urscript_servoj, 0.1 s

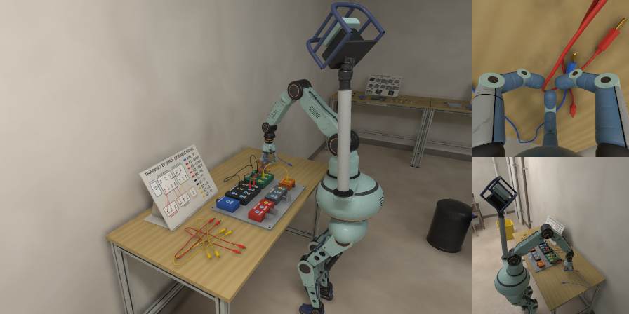R joints 18 40 101 4 33 -28, 471 -160 850, 0 0 -100, 99 12 0, 16, tips 0 -17 132, 13 8 131, -13 7 131. Torso joints 290. Base. Camera -303 1486 1661, 49 -78 -39, -85 -53 0
servoj([0.3125, 0.6901, 1.7571, 0.0630, 0.5827, -0.4829])
rq_move(227)
set_thumb([0.000, -0.017, 0.132])
set_index([0.013, 0.008, 0.131])
set_middle([-0.013, 0.007, 0.131])
set_torso([0.290])
set_base([0.000, 0.000, 0.0000])

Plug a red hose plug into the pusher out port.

servoj([0.3116, 0.6952, 1.7454, 0.0638, 0.5902, -0.4827])
rq_move(180)
set_thumb([0.000, -0.030, 0.133])
set_index([0.023, 0.014, 0.132])
set_middle([-0.027, 0.015, 0.133])
set_base([0.000, 0.000, 0.0003])
